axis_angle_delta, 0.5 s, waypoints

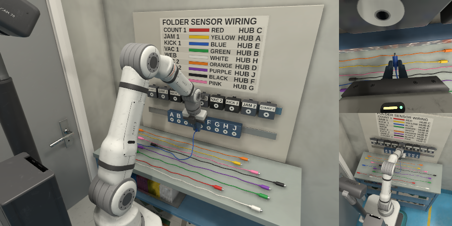R 620 16 132, 34 3 -94, 9 -100 0, 13. Base. Camera -228 -434 671, 73 53 -43, 58 -82 -3

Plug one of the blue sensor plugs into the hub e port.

position: 0.3 0.1 0.0; rotation: 0.87 -0.26 0.41 0.5; gripper: 0.0
base: 0.0 0.0 0.0
